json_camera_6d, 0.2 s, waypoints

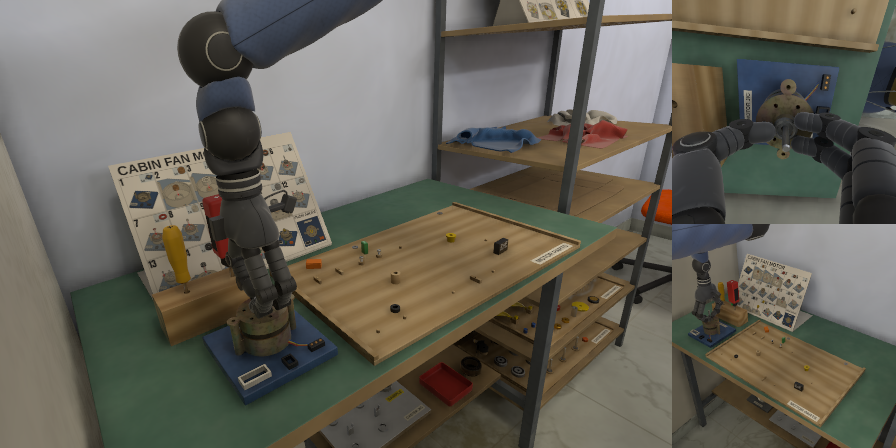R -119 120 636, 7 92 39, 59 27 -76, 19, tips 0 -22 159, 15 21 160, -15 20 160. Base. Camera 445, -7 -92 -39
{"arm": {"position": [-0.119, 0.120, 0.636], "rotation": [0.800, -0.286, 0.527, 0.595, 0.272, -0.756], "gripper": 0.019, "thumb": [0.000, -0.022, 0.159], "index": [0.015, 0.021, 0.160], "middle": [-0.015, 0.020, 0.160]}, "base": [0.000, 0.000, 0.000]}

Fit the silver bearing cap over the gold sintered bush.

{"arm": {"position": [-0.118, 0.126, 0.639], "rotation": [0.800, -0.286, 0.527, 0.595, 0.271, -0.757], "gripper": 0.005, "thumb": [0.000, -0.014, 0.155], "index": [0.015, 0.014, 0.157], "middle": [-0.015, 0.012, 0.156]}, "base": [0.000, 0.000, 0.000]}
